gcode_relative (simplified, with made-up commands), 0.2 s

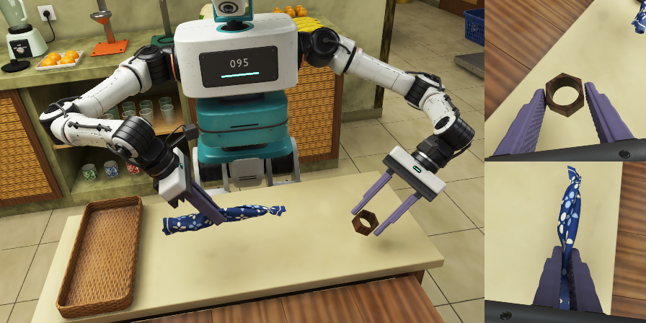R 490 -88 125, -5 50 -86, 100 10 0, 10. L 505 243 77, 21 -72 -66, -71 -58 40, 53. Base. Camera 1141 -35 694, -83 2 -55, 7 99 -8

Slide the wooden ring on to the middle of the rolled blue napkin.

T1 G91 G1 X0.0 Y0.0 Z0.0 A0.0 B0.0 C0.0 S5.9
T2 G91 G1 X-10.6 Y-24.1 Z9.8 A-5.3 B13.5 C16.2 S47.1
